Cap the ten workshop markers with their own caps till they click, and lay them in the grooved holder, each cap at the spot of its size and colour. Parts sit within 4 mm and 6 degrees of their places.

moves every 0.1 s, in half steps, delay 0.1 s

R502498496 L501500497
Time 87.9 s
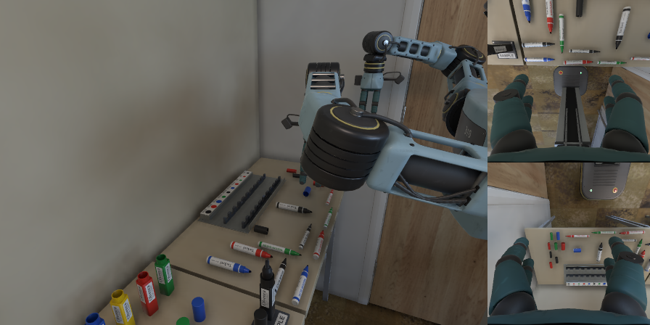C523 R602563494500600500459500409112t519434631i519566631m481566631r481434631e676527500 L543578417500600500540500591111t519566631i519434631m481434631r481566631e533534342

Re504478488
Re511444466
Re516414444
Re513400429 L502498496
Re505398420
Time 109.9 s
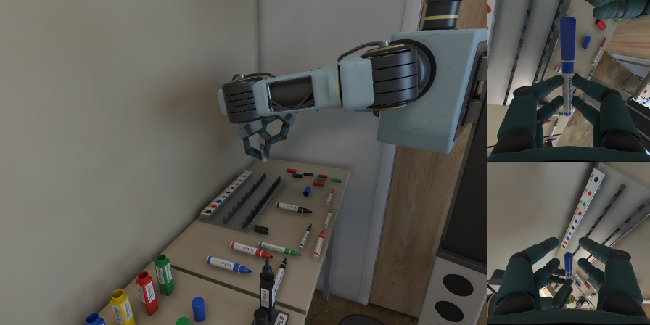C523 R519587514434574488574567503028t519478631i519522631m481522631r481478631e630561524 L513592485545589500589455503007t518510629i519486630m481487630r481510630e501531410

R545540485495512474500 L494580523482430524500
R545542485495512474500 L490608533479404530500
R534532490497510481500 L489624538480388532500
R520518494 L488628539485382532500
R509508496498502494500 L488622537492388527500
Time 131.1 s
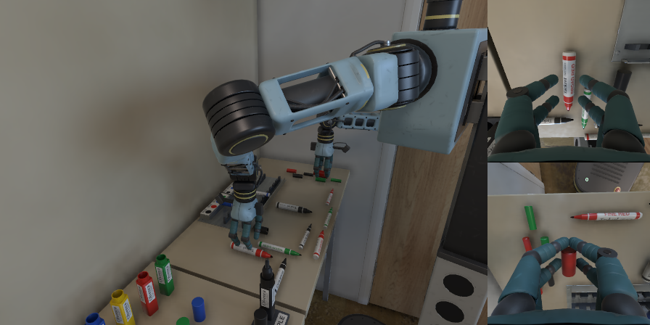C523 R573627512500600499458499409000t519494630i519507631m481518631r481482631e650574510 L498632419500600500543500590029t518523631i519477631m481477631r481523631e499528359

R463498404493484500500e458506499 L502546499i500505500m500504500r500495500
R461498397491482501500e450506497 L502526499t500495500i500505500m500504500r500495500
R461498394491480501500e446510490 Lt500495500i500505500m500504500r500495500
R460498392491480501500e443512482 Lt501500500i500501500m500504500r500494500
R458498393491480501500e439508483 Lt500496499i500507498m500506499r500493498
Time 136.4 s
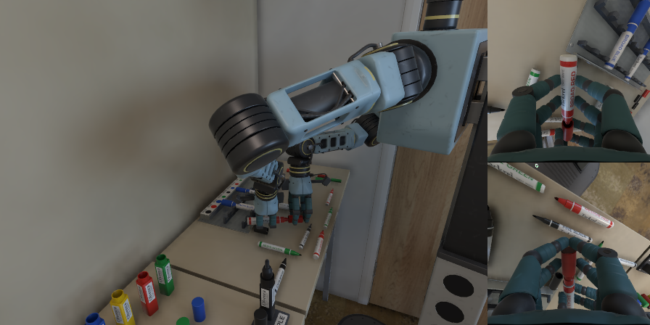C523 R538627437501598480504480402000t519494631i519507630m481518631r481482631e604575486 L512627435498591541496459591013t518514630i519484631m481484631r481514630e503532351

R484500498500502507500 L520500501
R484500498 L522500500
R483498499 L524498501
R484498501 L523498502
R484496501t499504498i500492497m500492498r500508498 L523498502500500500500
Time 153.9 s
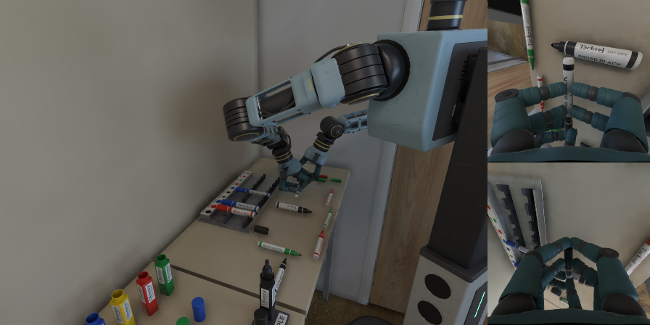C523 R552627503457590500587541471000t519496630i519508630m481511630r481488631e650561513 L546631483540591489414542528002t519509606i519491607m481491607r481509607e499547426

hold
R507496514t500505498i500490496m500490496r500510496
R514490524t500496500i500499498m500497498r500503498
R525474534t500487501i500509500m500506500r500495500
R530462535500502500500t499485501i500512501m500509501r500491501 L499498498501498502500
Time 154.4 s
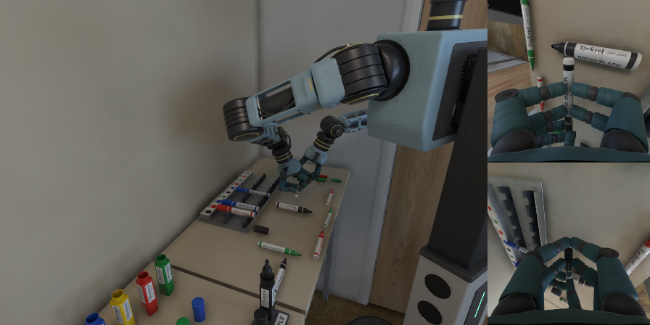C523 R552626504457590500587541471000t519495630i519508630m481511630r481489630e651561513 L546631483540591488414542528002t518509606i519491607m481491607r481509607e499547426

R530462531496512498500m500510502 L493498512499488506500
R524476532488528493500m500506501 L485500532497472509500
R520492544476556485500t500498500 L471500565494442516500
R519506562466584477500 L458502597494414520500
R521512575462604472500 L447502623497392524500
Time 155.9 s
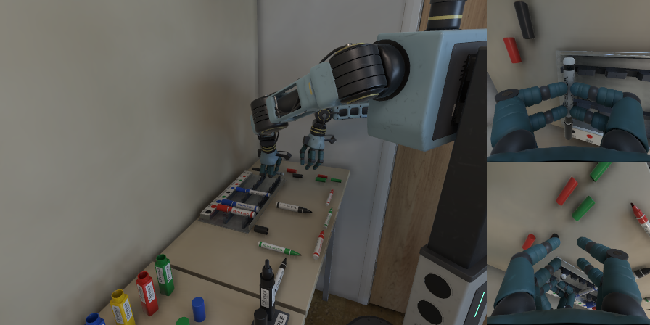C523 R562624528481598500528506404023t518480631i519520631m481520631r481480631e648559514 L523636531511595528459530414002t519509606i519491607m481491607r481509607e517550446

L497528499t500501500i500499500m500499500r500501500
L499514498t500503500i500497500m500497500r500503500
Lt500505500i500494500m500494500r500505500
Lt500508502i500491501m500491501r500508501
Lt500507502i500491502m500492501r500508501
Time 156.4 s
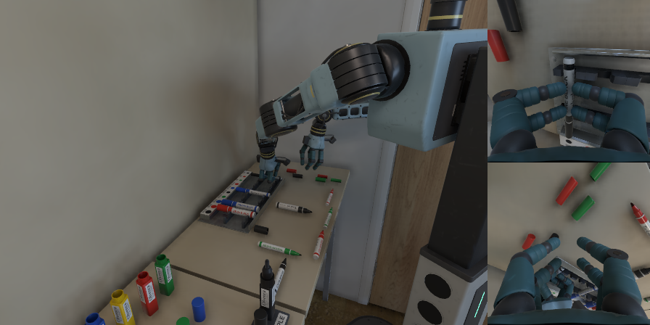C523 R562624528481598501529506404023t518480631i519520631m481520631r481480631e648559514 L523642531510595529460530414007t519512606i519488607m481489607r481512607e523553448

Lt500504502i500495502m500495501r500505501
Lm500498501r500502501
Li500500501
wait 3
L501496494
hold
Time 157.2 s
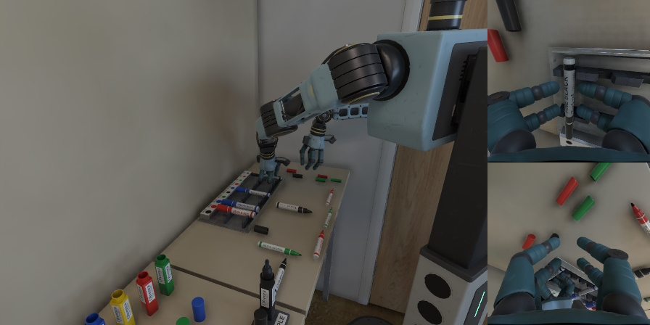C523 R562624528481598501529506404023t518480631i519520631m481520631r481480631e648559514 L523642531510595529460530414021t519518609i519481609m481481609r481519609e523553448

hold
hold
hold
R508498502498508497500t500501500i500499500m500499500r500501500 L500484493
R520496506497520495500 L498468487i500501500r500499500
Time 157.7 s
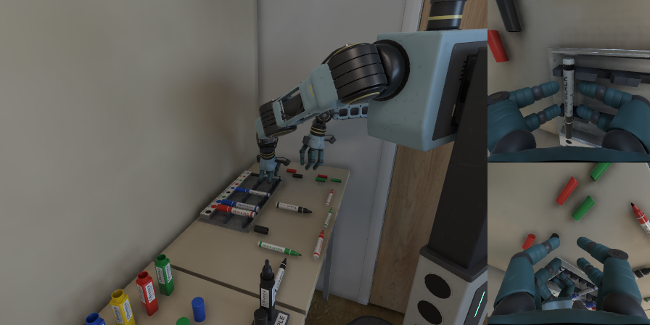C523 R562624528481598500529506404023t518480631i519520631m481520631r481480631e648559514 L523642531510595529460530414021t519518609i519481609m481481609r481519609e522553448

R546502515494546487500 L497444481m500501500
R570508523490574481500m500499500 L500432471498504501500
R592520530489594476500 L522438461497522507500e442456474
R595528531491598475500 L552454449495544515500
R577528526496576479500 L594472428492574524500
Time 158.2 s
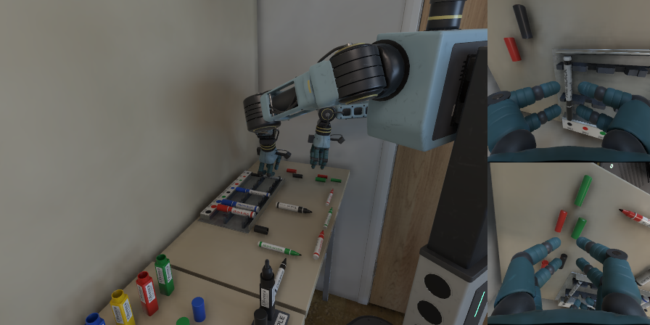C523 R574626533492600500487499401021t518481631i519519631m481519631r481481631e651559514 L524631527509595528454529416020t519518609i519482609m481482609r481518609e511547443

R551522516497550485500 L625484410488600529500
R526512507500526493500 L646494394485618532500
L654504389482628531500
L658514387482632527500e537490542
L657522389479632523500
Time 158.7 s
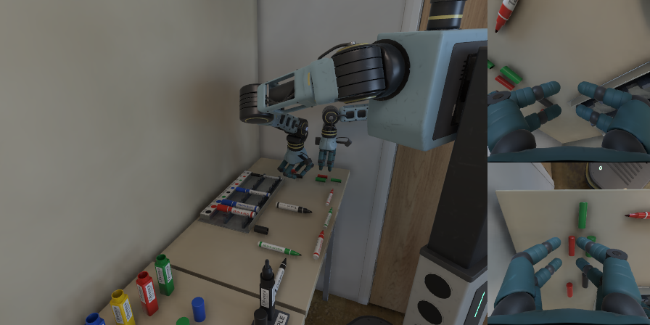C523 R582630536500600500459500409021t518481631i519519631m481519631r481481631e655561513 L549629508505599515406510467020t519518609i519482609m481482609r481518609e508541442

L642526399480620518500
L620526414482602512500
L582520439486570507500
L546512465491540504500
L521506484
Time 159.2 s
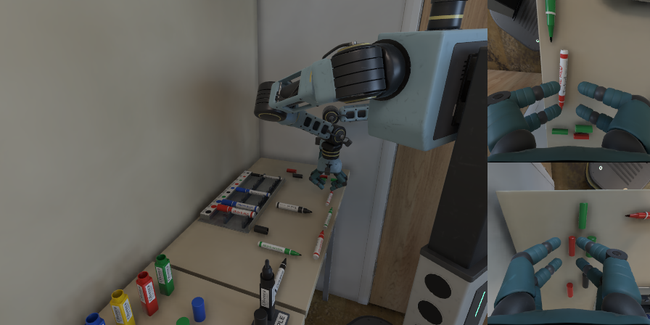C523 R583630536500600500459500409021t518481631i519519631m481519631r481481631e655561513 L574634491500600501407499537020t519518609i519482609m481482609r481518609e518542451

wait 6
L499500498
hold
L499500498
hold
hold
R501506497 L499508498
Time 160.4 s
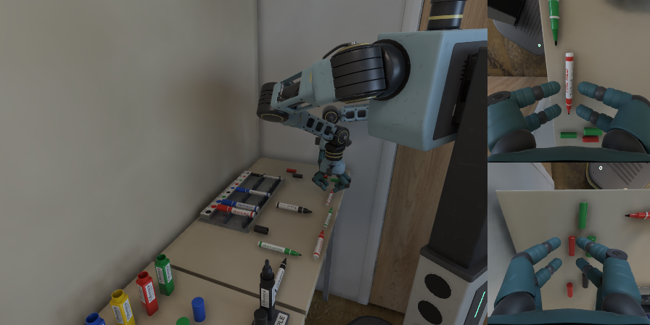C523 R582630536500600500459500409021t518481631i519519631m481519631r481481631e655561513 L575635490500600500409500541020t519518609i519482609m481482609r481518609e520543452

R501514497500502500500 L499518498
R501534497 L499540498
R501546497 L499554498t500495500i500505500m500505500r500495500
R501546497500502500500 L498554497
R502536499 L499542496t500495500i500505500r500495500
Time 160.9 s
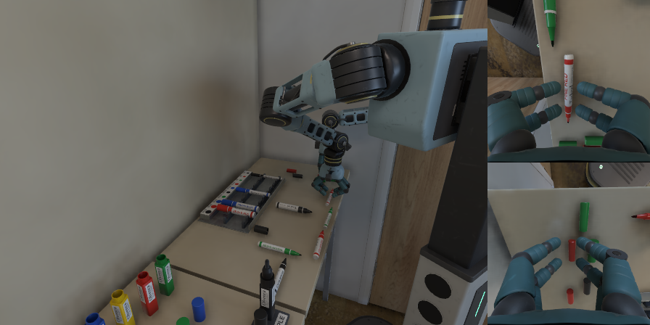C523 R582635535500600500458500409021t518481631i519519631m481519631r481481631e654562512 L575641490500600499409500541016t519516609i519484609m481484609r481516609e522546452

R503522501 Lt500495500i500505500m500505500r500495500
R505514504t500505500i500495500m500495500r500505500 L501510497t500495500i500505500m500505500r500495500
R503508505 Lt500497500i500503500m500505500r500495500
R503508505t500505500i500495500m500495500 Lt500493494i500511491m500511491r500489491
R501504502t500505500i500495500m500495500r500505500 Lt500486486i500521478m500520478r500480478
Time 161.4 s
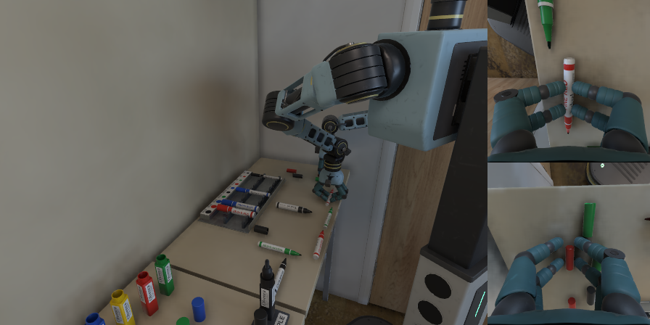C523 R583640536500600500457500409014t518485631i519515631m481515631r481485631e652563511 L575645490500600500409500541006t519511609i519489610m481489610r481511610e524549451

R501502497t500505500i500495500m500495500r500505500 L499500498t500482480i500525467m500525467r500475467
Rt500505500i500495500m500497500r500505500 L499492498t500483483i500524471m500524471r500476471
Rt500505500i500495500m500500499r500499500 L499478498t500484484i500523473m500523473
Rt500505500i500495500m500500499 L499452498
R501502497t500504500i500495500 L499432498499500498500
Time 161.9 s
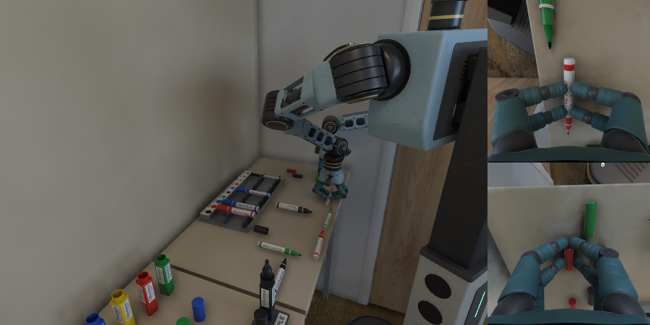C523 R583640536499600500457500410000t518493631i519508631m481514631r481487631e652563511 L575644490500600500409500541002t519509607i519491607m481491607r481509607e524548451

Rt500502499i500496498m500493498r500507498 L492430498497502495500
Rt500504497i500492496m500488496r500513496 L482444495493504490500e464464493
Rt500507496i500488494m500485495r500516494 L468462495488506482500
R501500497i500489494m500486494 L457472493485508477500
R501492497t500506497 L450480493481508472500
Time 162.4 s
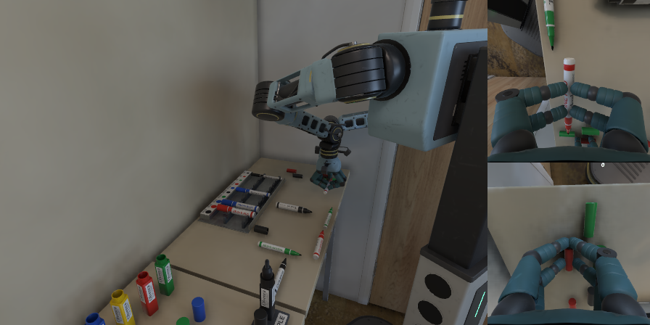C523 R583640536500600500457500410000t518494630i519506630m481512631r481488631e652563511 L572632489506600496410507543002t519509607i519491607m481491607r481509607e517541450

R501478497m500486494 L446482490480508470500
R501452497500498500500 L446484490480508470500
R497430495500494500500 L446482490480510470500
R487428484501476502500 L446484490482510469500
R476438470503452501500t500504498i500494497m500490496r500510496 L446484490482510469500
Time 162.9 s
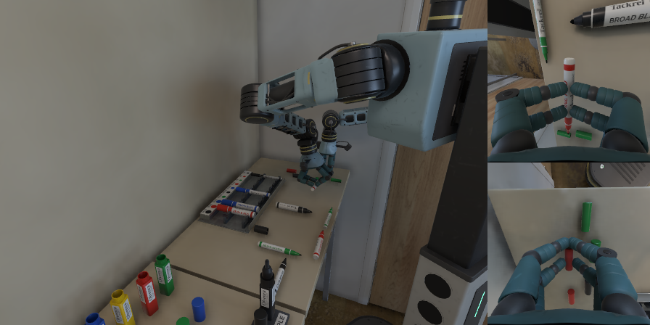C523 R582632536499600500459500409000t518494630i519506630m481512631r481488631e654562512 L561629488525595482417531546002t519509607i519491607m481491607r481509607e508541443

R458452451504418502500t500500499i500499499m500494498r500505498 L446484490482508469500
R443460435507390503500 L446484490482508469500
R432466423508372504500m500494498r500506498 L447484492482508469500
R428468416511366505500t500501500 L451484494484508468500
R427470414512370504500 L457484497485508469500
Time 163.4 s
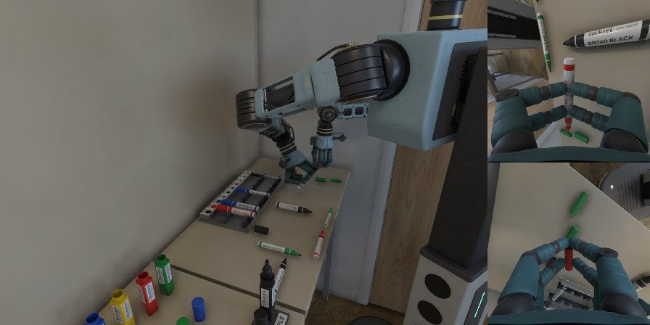C523 R573623525496600503522504403000t518493630i519507630m481513631r481487631e651558515 L551625486544584468429554545002t519509607i519491607m481491607r481509607e506544438

R432472418513380501500 L464486500487506473500
R448478436510408501500 L476490504491504479500
R467486457506440501500 L485494503494502487500
R485492477503470501500t500502500i500497499
L500496500499502498500
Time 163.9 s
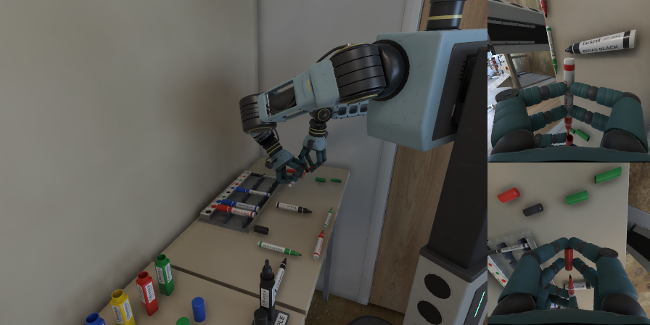C523 R561619512492599506579510440000t518493630i519507630m481513631r481487631e642556515 L544623486556573461441568542002t519509607i519491607m481491607r481509607e509547440

hold
Rt500502499
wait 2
R501498497 L502500499
R498498497 L503500501500498500500
R494496492 L508500504
R491498487498500501500 L512498511
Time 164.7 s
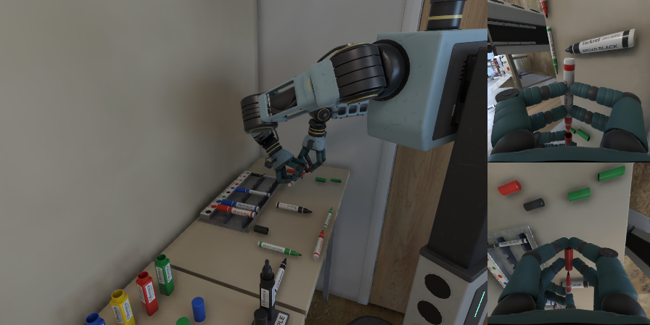C523 R560618511492599506581510442000t518494630i519507630m481513631r481487631e641555515 L544623486556573460441569542002t519509607i519491607m481491607r481509607e509547440

R489500483493498504500 L514498515
R491502482488498508500 L515498516
R492502484486498512500 L514498515
R494502487484498513500 L513498513
R491502487 L513498513
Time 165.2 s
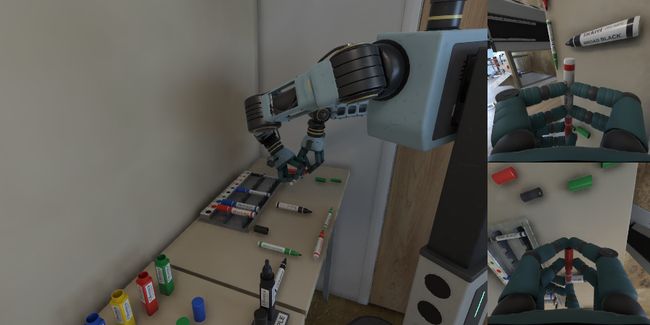C523 R558619508489599501581510442000t518494630i519507630m481512631r481487631e640556514 L547623489556572460441569542002t519509607i519491607m481491607r481509607e512548443

R489504483 L513498513
R489502483497500502500t500503499i500495498m500492497r500508497 L513498513
R490502481t500506498i500490496m500487495r500513495 L513498513
R490500481t499507497i500489495m500486494r500515494
hold
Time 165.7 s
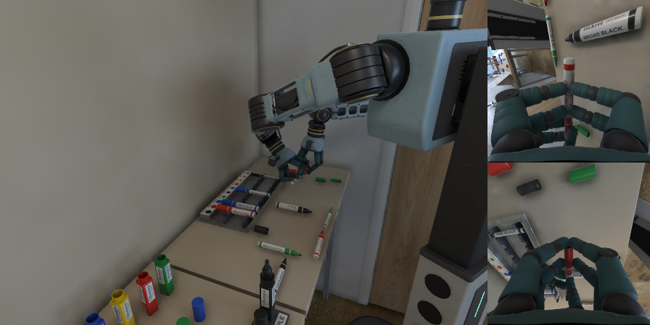C523 R557619508485599497581510442000t519494630i519507630m481512631r481488631e641557514 L548623491556572460440569541002t519509607i519491607m481491607r481509607e514548445

R494498487t499506497r500514494 L509494503
R500498493 L505494497
R504498499 L499494491
R508498504 L496496486
R507500507
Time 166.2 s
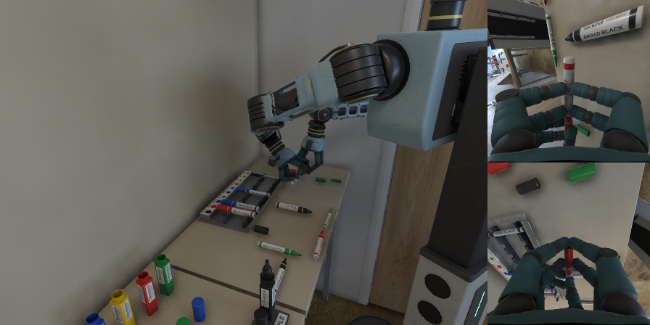C523 R557619507485599496581510442000t519495630i519507630m481512631r481488631e642557514 L548623491557573461441569542002t519509607i519491607m481491607r481509607e514548444

hold
L497498492
hold
hold
hold
R510496512t500504498i500491496m500488495r500512495
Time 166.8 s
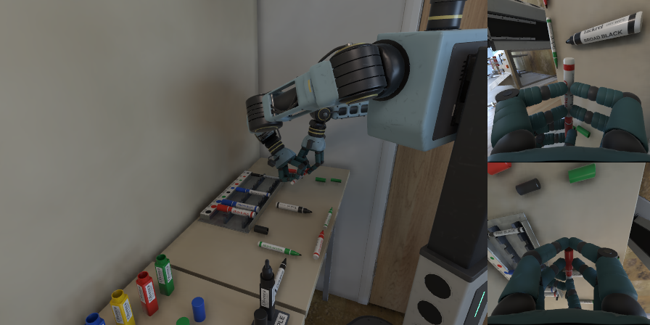C523 R558619508484599495581510442000t519495630i519506630m481512631r481488631e643557514 L547623490556572460441569542002t519509607i519491607m481491607r481509607e513548443

R519488521t500499499i500498498m500494497r500506497
R527472530t500489501i500509501m500504500r500496500
R531458532502504499500t500487501i500513501m500508501r500491501 L499498498501498502500
R534460526499514498500m500510501 L494500506499490510500
R538474518497530495500m500506501 L487504516494478520500
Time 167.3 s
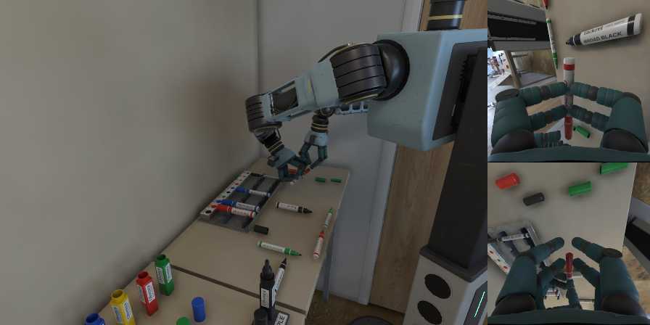C523 R561615512484599496580510441014t519484631i519514631m481515631r481485631e646555516 L547623490556573460440569541002t519509607i519491607m481491607r481509607e512548443

R555498519493562490500 L470508531488454539500
R575520523491590487500 L458512549484430556500
R592538528492614484500 L445516562484410566500
R602550531491626482500 L441518570486396569500
R605558532493630483500 L440520573491388566500
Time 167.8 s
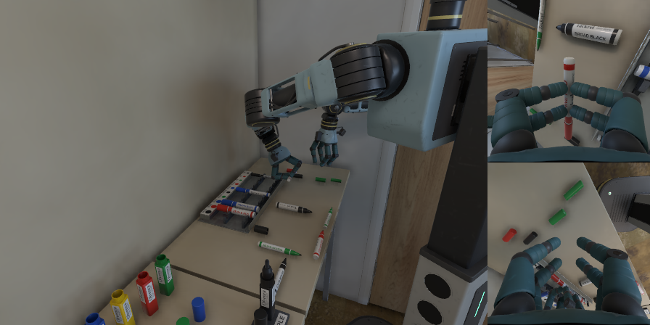C523 R575617517490599498540502409022t519481631i519519631m481519631r481481631e655556517 L539626498544586473412547505002t519509607i519491607m481491607r481509607e512544444

R599564531496626483500 L439520574497384562500
R583558524500606486500 L439520574506380556500
R564550518501582490500 L439520571511380550500
R538530511501550494500 L443518566516386539500
R519516504501526497500 L450520559518400531500
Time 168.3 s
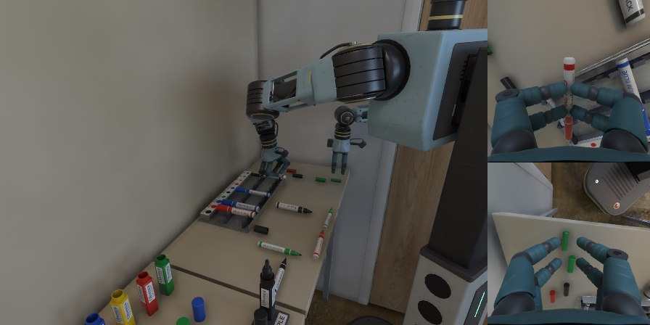C523 R592628523499600500466499406022t519481631i519519631m481519631r481481631e667560513 L526630514517599498427511433002t519509607i519491607m481491607r481509607e512540447

L464524543516428521500
L476532525512456514500i500523472m500523471r500477471
L486542512
L492548503504492502500t500487488i500520480m500519479r500480479
L496542501t500495496i500508494m500508494r500492494
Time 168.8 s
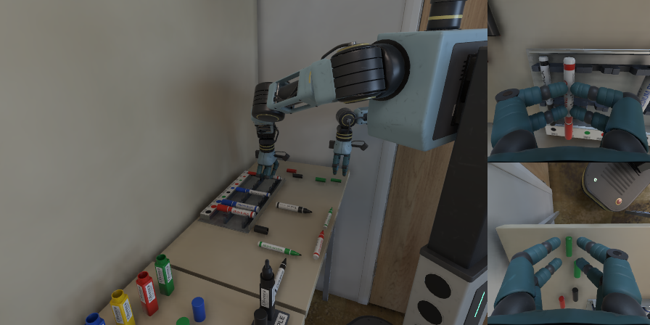C523 R594630524500600500459500409022t519481631i519519631m481519631r481481631e669561512 L519637522503599510458511410002t519509607i519491607m481491607r481509607e517542450

L498530497t500501500i500499500m500499500r500501500
Lt500503500i500497500m500497500r500503500
L501504497501500502500t500506500i500495500m500494500r500505500
Lt500508501i500491501m500490501r500509501
Lt500506502i500491502
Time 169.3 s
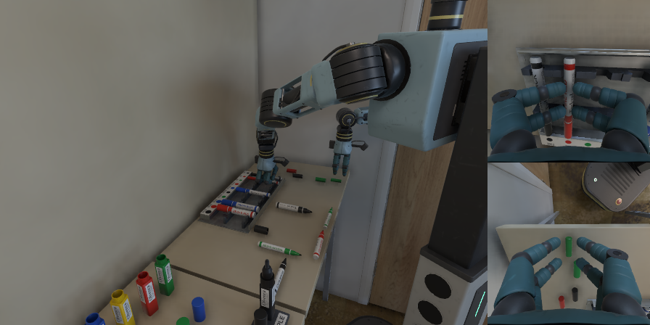C523 R594629524500600500459500409022t519481631i519519631m481519631r481481631e669561512 L519642522503599511459511410009t519513607i519488607m481487607r481513608e521547451

Li500495501m500495501r500505501
Li500498501r500502501
Lm500500501
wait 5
R501508497 L501484494
R502518499 L500468493m500501500r500499500
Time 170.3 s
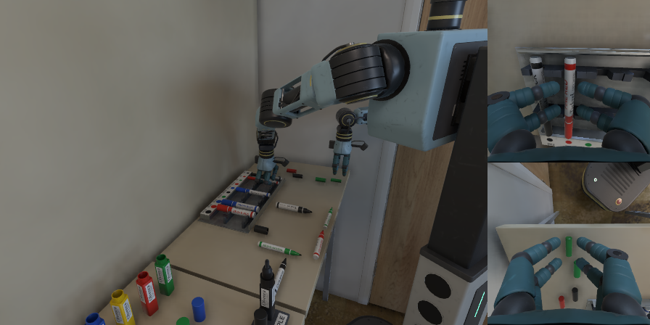C523 R594630524500600500459500409022t519481631i519519631m481519631r481481631e669561512 L519642522502599511459511410020t519518609i519481609m481481609r481519609e522547451

R502540499 L500444488
R503556498t500505500i500495500m500494500r500505500 L502428482500504500500
R502554496 L518436462498520501500e442436478
R501540497t500505500m500494500r500506500 L542454436498540504500
R501522497t500505500i500495500m500494500r500506500 L570474399496566508500
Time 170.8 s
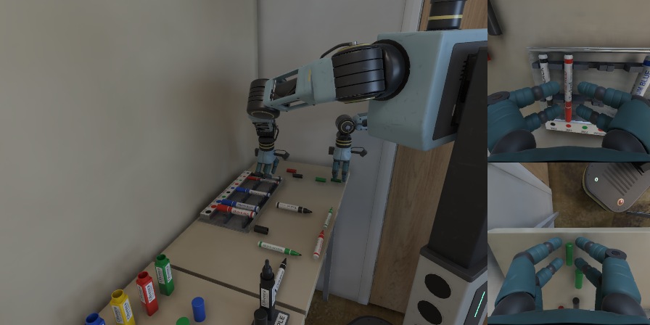C523 R594637524500600500459500409016t519484631i519516631m481516631r481484631e667563510 L519632520502599511456511411020t519518609i519481609m481482609r481518609e512538448

Rt500505500i500495500m500494500r500506500 L594484366494588509500
Rt500505500i500495500m500499500r500501500 L612494343492604510500e452476453
Rt500505500i500495500r500500499 L618500334491612508500e459506448
Rt500505500i500495500m500500499 L620508333491616508500e469534449
Rt500505500i500495500 L619512335492616506500e481548457
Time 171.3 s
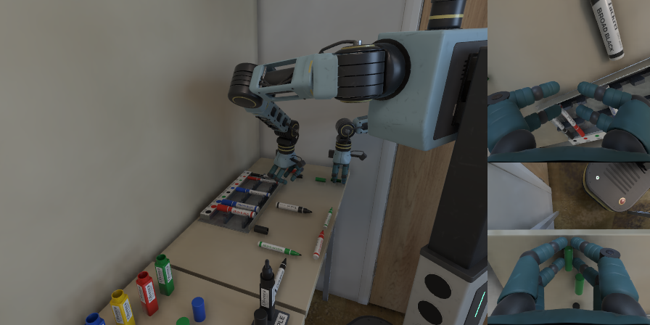C523 R594640524499600500459500409002t519491631i519510631m481513632r481486632e667564510 L537629495501600507414504449020t519518609i519481609m481482609r481518609e502529439

Rt500501499i500499499m500497499r500503499 L620520337492614506500e497554473
Rt500503498i500494497m500491497r500508497 L615526343492610503500e509560485
Rt500506496i500490494m500486494r500513495 L596526370492592503500e518552498
Rt500507496i500488494m500485494r500514494 L572520402494568502500e519538507
L544512440496540501500
